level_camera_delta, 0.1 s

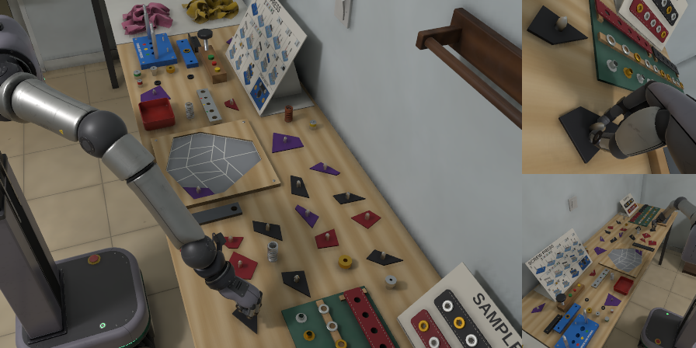R -38 991 622, 0 100 0, 92 0 -38, 2, tips 12 28 104, 13 48 105, 5 37 56, -8 34 50. Base. Camera 1002, -1 68 73, 100 1 0

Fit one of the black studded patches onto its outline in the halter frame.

R500492501500500500498t501504499i501495498m500500499r500501499
